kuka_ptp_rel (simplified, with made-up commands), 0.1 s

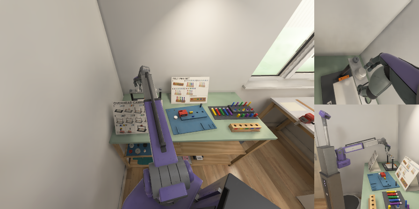R joints 37 99 213 20 -67 -34, 711 -409 1092, 0 0 -100, 100 -10 0, 50, tips 15 15 122, 24 80 123, 6 80 123, -9 32 78, -18 32 70. Torso joints 683. Base. Head -49 44. Camera 11 108 1667, 48 -54 -69, -75 -66 0

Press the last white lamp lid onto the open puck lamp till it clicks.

PTP_REL {A1 1.27, A2 -0.60, A3 -15.3, A4 1.44, A5 -0.54, A6 -2.81}
GRIP(50.4)
